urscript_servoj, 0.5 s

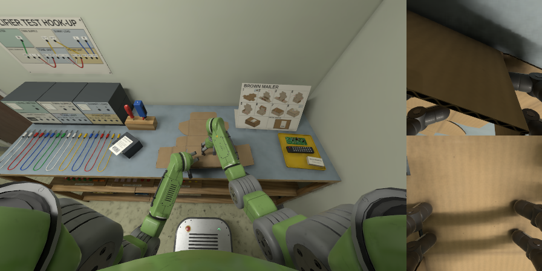R joints -18 9 31 59 139 121 64, 527 -47 17, 2 1 -100, -5 100 1, 83, tips 19 -50 146, 18 49 146, -18 50 146, -18 -51 146. L joints -20 -13 6 115 139 100 103, 455 106 30, 46 2 -89, -37 91 -17, 48, tips 19 32 130, 18 -32 130, -18 -32 130, -18 32 131. Torso joints 791. Base. Camera 99 1 778, 58 1 -81, 2 -100 0
servoj([-0.3202, 0.1567, 0.5429, 1.0252, 2.4221, 2.1126, 1.1202]) # right
rq_move(86) # right
set_thumb([0.019, -0.050, 0.146]) # right
set_index([0.018, 0.049, 0.146]) # right
set_middle([-0.018, 0.050, 0.146]) # right
set_ring([-0.018, -0.051, 0.146]) # right
servoj([-0.3546, -0.2235, 0.1099, 2.0003, 2.4227, 1.7447, 1.7965]) # left
rq_move(158) # left
set_thumb([0.019, 0.032, 0.130]) # left
set_index([0.018, -0.032, 0.130]) # left
set_middle([-0.018, -0.032, 0.130]) # left
set_ring([-0.018, 0.032, 0.131]) # left
set_torso([0.791])
set_base([0.000, 0.000, 0.0000])

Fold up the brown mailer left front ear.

servoj([-0.3197, 0.1645, 0.5120, 1.0153, 2.4453, 2.0668, 1.1454]) # right
rq_move(83) # right
set_thumb([0.018, -0.049, 0.147]) # right
set_index([0.018, 0.053, 0.148]) # right
set_middle([-0.018, 0.050, 0.147]) # right
set_ring([-0.018, -0.047, 0.148]) # right
servoj([-0.4120, -0.2058, 0.1271, 1.9632, 2.4364, 1.7411, 1.4999]) # left
set_thumb([0.019, 0.032, 0.131]) # left
set_index([0.018, -0.033, 0.131]) # left
set_middle([-0.018, -0.033, 0.130]) # left
set_ring([-0.018, 0.030, 0.131]) # left
set_torso([0.790])
set_base([0.000, 0.000, 0.0002])
